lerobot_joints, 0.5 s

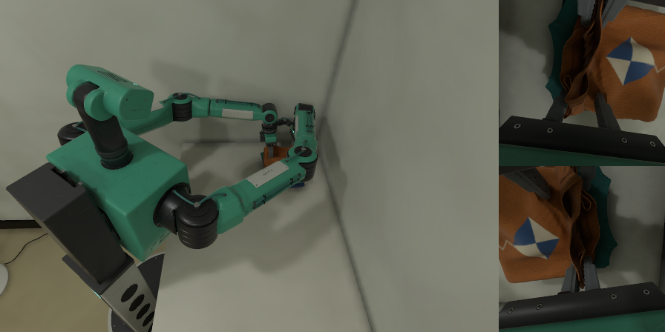R joints 85 19 -95 45 95 -92 -102, 754 -215 73, -20 -1 -98, 76 63 -16, 8. L joints 82 -5 -89 51 91 -80 4, 681 -130 74, -5 -16 -99, -77 -62 14, 42. Torso joints 610. Base. Camera -191 -569 1018, 58 36 -73, 57 -82 4
{"right_j1.pos": 84.8, "right_j2.pos": 18.6, "right_j3.pos": -95.0, "right_j4.pos": 45.4, "right_j5.pos": 95.4, "right_j6.pos": -92.0, "right_j7.pos": -102.3, "right_grip.pos": 8, "left_j1.pos": 81.7, "left_j2.pos": -4.6, "left_j3.pos": -89.5, "left_j4.pos": 51.0, "left_j5.pos": 90.5, "left_j6.pos": -79.6, "left_j7.pos": 4.0, "left_grip.pos": 38, "t1.pos": 610.4, "forward.pos": 0.0, "left.pos": 0.0, "turn_left.pos": 0.0}

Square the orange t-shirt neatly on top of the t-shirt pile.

{"right_j1.pos": 84.7, "right_j2.pos": 18.6, "right_j3.pos": -94.2, "right_j4.pos": 45.2, "right_j5.pos": 95.3, "right_j6.pos": -90.1, "right_j7.pos": -102.6, "right_grip.pos": 38, "left_j1.pos": 83.0, "left_j2.pos": -4.4, "left_j3.pos": -91.6, "left_j4.pos": 51.1, "left_j5.pos": 90.8, "left_j6.pos": -78.7, "left_j7.pos": 4.0, "left_grip.pos": 38, "t1.pos": 610.9, "forward.pos": 0.1, "left.pos": 0.0, "turn_left.pos": 0.0}
